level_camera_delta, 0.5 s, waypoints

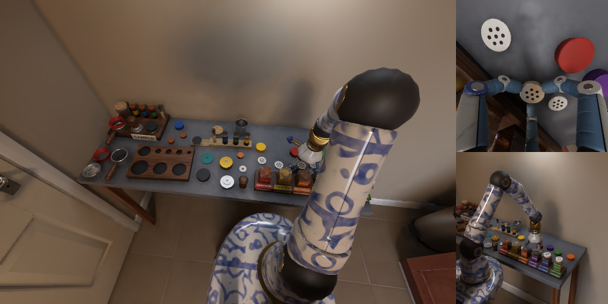R 316 682 410, 0 100 1, 94 0 35, 33, tips 0 -25 131, 22 13 131, -21 12 131. Base. Camera 1519, 0 81 58, 100 0 0

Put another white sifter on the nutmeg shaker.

R487383460500437499485t500503498i495497497m506497497
